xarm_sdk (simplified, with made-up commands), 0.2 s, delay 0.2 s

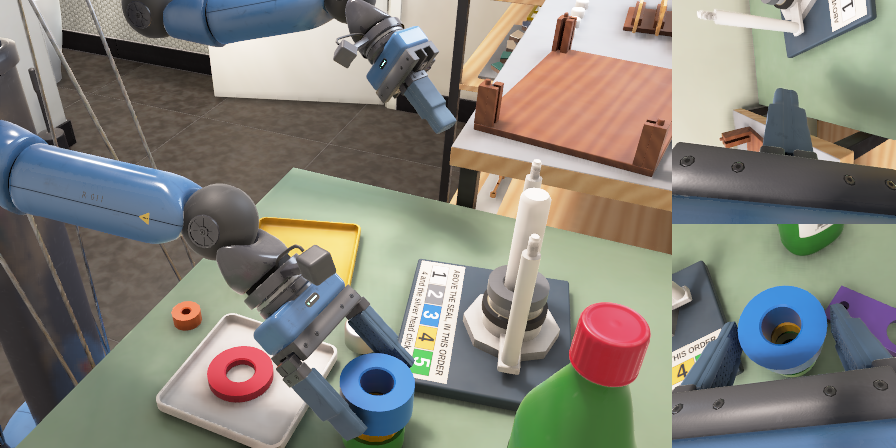R 557 -274 914, 76 -23 -60, -29 -96 0, 85. L 555 108 1020, 69 -45 -56, -47 30 -83, 0. Base. Camera 644 -693 1418, -23 78 -58, 96 28 -1
right.set_servo_cartesian([556.6, -274.2, 914.2, -179.5, -52.9, -17.1])
right.set_gripper_position(770)
left.set_servo_cartesian([555.2, 107.6, 1020.4, -124.2, -0.2, -122.7])
left.set_gripper_position(0)
base.move(0.0, 0.0, 0.0)

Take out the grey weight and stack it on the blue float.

right.set_servo_cartesian([556.3, -272.7, 945.9, -179.5, -52.9, -16.9])
left.set_servo_cartesian([555.1, 107.6, 1020.4, -124.2, -0.2, -122.7])
base.move(-0.2, 0.0, 0.0)
